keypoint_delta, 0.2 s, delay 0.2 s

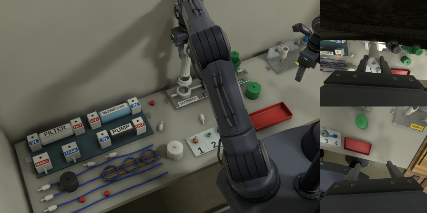R 508 1057 942, 0 100 -1, 72 0 70, 80. L 90 1036 1013, 0 100 0, 91 0 41, 35. Base. Camera 1281, 0 80 60, 100 0 0

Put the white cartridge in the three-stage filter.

R500500500 L499553501468501484531501513
